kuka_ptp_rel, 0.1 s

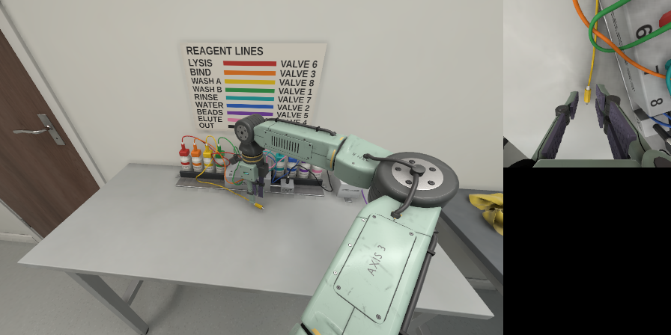R joints 45 110 -90 100 109 -90 169, 718 44 905, -3 -6 -100, 91 -41 0, 29. Torso joints 618. Base. Head 6 36. Camera 243 9 1364, 81 8 -58, 10 -100 0

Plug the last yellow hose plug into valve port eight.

PTP_REL {A1 -0.10, A2 -0.37, A3 -0.87, A4 0.21, A5 -0.45, A6 0.79, A7 0.91}
GRIP(23.0)
